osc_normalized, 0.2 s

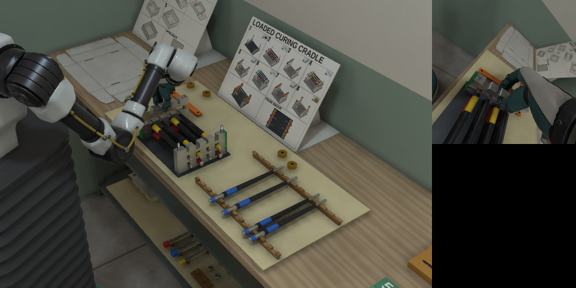R 519 -167 105, 1 2 -100, 43 90 2, 15, tips 15 31 124, 24 61 125, 6 61 125, -10 43 56, -22 42 51. Base. Camera -793 -1117 1138, 70 40 -59, 50 -87 0

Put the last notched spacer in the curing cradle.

[0.001, 0.004, -0.071, -0.017, 0.006, 0.000, 1.00, 0.000, 0.000, 0.000, 0.000, 0.000, 0.000, 0.000, 0.000, 0.000, 0.000, 0.000, 0.000, 0.000, 0.000, 0.000, 0.000, 0.000, 0.000]
